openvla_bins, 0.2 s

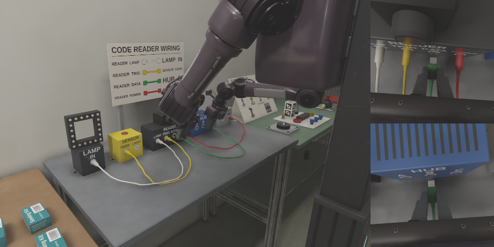R 121 14 1263, -28 77 58, 74 -21 64, 15. L -23 56 1138, -28 77 58, 73 -22 65, 15. Base. Camera 476, 0 -95 -32

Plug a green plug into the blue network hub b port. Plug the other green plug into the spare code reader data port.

125 126 133 128 126 128 0 126 126 131 128 130 129 0 128 128 128
